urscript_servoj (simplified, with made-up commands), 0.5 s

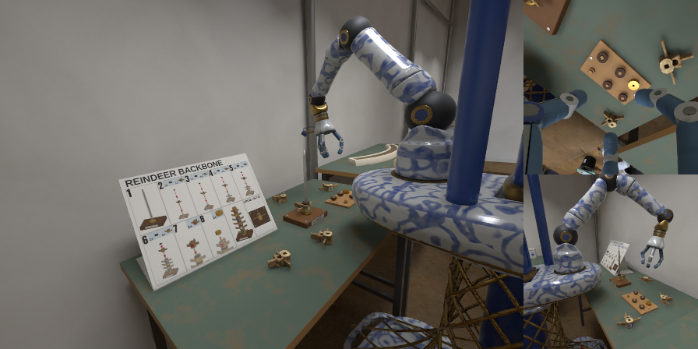R joints 0 36 -20 95 8 68 51, 463 -119 967, -30 3 -95, 27 -96 -11, 61, tips 0 -38 147, 34 19 147, -34 19 147. Torso joints 569. Base. Camera -177 741 1168, 78 -57 -26, -61 -79 -8
servoj([-0.0001, 0.6293, -0.3532, 1.6614, 0.1469, 1.1822, 0.8848])
rq_move(145)
set_thumb([0.000, -0.038, 0.147])
set_index([0.034, 0.019, 0.147])
set_middle([-0.034, 0.019, 0.147])
set_torso([0.569])
set_base([0.000, 0.000, 0.0000])

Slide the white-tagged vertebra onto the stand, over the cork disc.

servoj([0.1870, 1.0461, -0.3005, 1.2365, 0.2537, 1.1970, 0.8207])
set_index([0.034, 0.020, 0.147])
set_middle([-0.033, 0.019, 0.147])
set_base([0.000, 0.000, 0.0001])
